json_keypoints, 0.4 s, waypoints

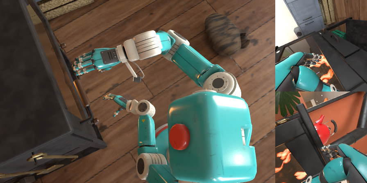R 415 -74 951, 62 32 -72, 52 52 68, 63, tips 10 -8 81, 14 69 82, 3 70 83, -8 70 80, -19 69 68. L 394 -59 600, 61 57 -54, -71 71 -5, 63, tips 10 8 81, 14 -69 82, 3 -70 83, -8 -70 80, -19 -69 68. Camera 226 86 1515, 9 -25 -96, -94 -33 0
{"right": {"points": [341.1, -112.8, 1036.7, 393.6, -95.4, 922.4, 436.9, -52.3, 979.2], "thumb": [9.8, -7.6, 81.3], "index": [13.9, 69.4, 82.1], "middle": [2.6, 69.9, 82.7], "ring": [-8.3, 70.1, 80.3], "little": [-18.6, 68.7, 67.6]}, "left": {"points": [320.4, -127.5, 665.4, 364.7, -29.4, 597.8, 423.5, -88.4, 602.3], "thumb": [9.9, 7.6, 81.3], "index": [13.9, -69.5, 82.1], "middle": [2.6, -69.8, 82.7], "ring": [-8.3, -70.2, 80.2], "little": [-18.6, -68.7, 67.6]}}

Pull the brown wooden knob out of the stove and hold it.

{"right": {"points": [341.2, -112.9, 944.3, 393.8, -95.3, 829.9, 437.0, -52.3, 886.8]}, "left": {"points": [320.4, -127.6, 573.1, 364.8, -29.5, 505.6, 423.6, -88.4, 510.1]}}
